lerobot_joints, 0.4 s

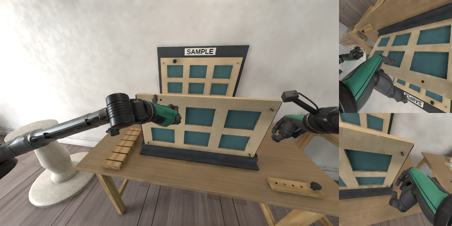R joints 44 67 -24 116 53 -80 68, 532 -311 1041, 16 27 -95, 88 -47 2, 8, tips 18 30 106, 18 63 108, 7 43 74, -10 40 66, -21 39 60. L joints 76 58 -61 133 42 -60 -77, 529 100 1138, 100 0 0, 0 70 71, 96, tips 15 12 123, 24 -104 125, 6 -106 125, -10 -40 66, -22 -39 59. Torso joints 263. Base. Head 10 24. Camera 138 16 1342, 85 16 -50, 17 -98 -2
{"right_j1.pos": 44.0, "right_j2.pos": 67.0, "right_j3.pos": -24.1, "right_j4.pos": 116.3, "right_j5.pos": 53.1, "right_j6.pos": -80.0, "right_j7.pos": 67.8, "right_grip.pos": 9, "right_thumb_x.pos": 17.7, "right_thumb_y.pos": 30.0, "right_thumb_z.pos": 106.3, "right_index_x.pos": 17.9, "right_index_y.pos": 63.4, "right_index_z.pos": 107.7, "right_middle_x.pos": 6.7, "right_middle_y.pos": 43.0, "right_middle_z.pos": 74.0, "right_ring_x.pos": -10.1, "right_ring_y.pos": 40.0, "right_ring_z.pos": 66.0, "right_little_x.pos": -21.2, "right_little_y.pos": 38.9, "right_little_z.pos": 59.6, "left_j1.pos": 75.8, "left_j2.pos": 57.9, "left_j3.pos": -61.3, "left_j4.pos": 133.2, "left_j5.pos": 42.4, "left_j6.pos": -59.9, "left_j7.pos": -76.9, "left_grip.pos": 100, "left_thumb_x.pos": 14.9, "left_thumb_y.pos": 12.2, "left_thumb_z.pos": 122.8, "left_index_x.pos": 23.6, "left_index_y.pos": -104.2, "left_index_z.pos": 124.8, "left_middle_x.pos": 5.9, "left_middle_y.pos": -106.4, "left_middle_z.pos": 125.3, "left_ring_x.pos": -9.8, "left_ring_y.pos": -40.3, "left_ring_z.pos": 65.7, "left_little_x.pos": -21.5, "left_little_y.pos": -39.2, "left_little_z.pos": 59.4, "t1.pos": 263.5, "forward.pos": 0.0, "left.pos": 0.0, "turn_left.pos": 0.0, "pan.pos": 10.0, "tilt.pos": 24.1}

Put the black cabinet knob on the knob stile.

{"right_j1.pos": 43.9, "right_j2.pos": 67.1, "right_j3.pos": -23.9, "right_j4.pos": 116.3, "right_j5.pos": 53.2, "right_j6.pos": -79.8, "right_j7.pos": 67.8, "right_grip.pos": 9, "right_thumb_x.pos": 17.7, "right_thumb_y.pos": 29.8, "right_thumb_z.pos": 106.1, "right_index_x.pos": 17.9, "right_index_y.pos": 63.4, "right_index_z.pos": 107.6, "right_middle_x.pos": 6.7, "right_middle_y.pos": 43.2, "right_middle_z.pos": 73.6, "right_ring_x.pos": -10.1, "right_ring_y.pos": 39.9, "right_ring_z.pos": 66.0, "right_little_x.pos": -20.8, "right_little_y.pos": 39.0, "right_little_z.pos": 59.6, "left_j1.pos": 75.9, "left_j2.pos": 57.8, "left_j3.pos": -61.3, "left_j4.pos": 133.2, "left_j5.pos": 42.3, "left_j6.pos": -60.0, "left_j7.pos": -76.9, "left_grip.pos": 100, "left_thumb_x.pos": 14.9, "left_thumb_y.pos": 12.4, "left_thumb_z.pos": 123.4, "left_index_x.pos": 23.8, "left_index_y.pos": -106.1, "left_index_z.pos": 124.6, "left_middle_x.pos": 5.9, "left_middle_y.pos": -106.6, "left_middle_z.pos": 125.2, "left_ring_x.pos": -9.7, "left_ring_y.pos": -40.3, "left_ring_z.pos": 66.1, "left_little_x.pos": -21.2, "left_little_y.pos": -39.1, "left_little_z.pos": 59.7, "t1.pos": 263.5, "forward.pos": 9.1, "left.pos": -108.5, "turn_left.pos": 0.0, "pan.pos": 9.8, "tilt.pos": 24.1}
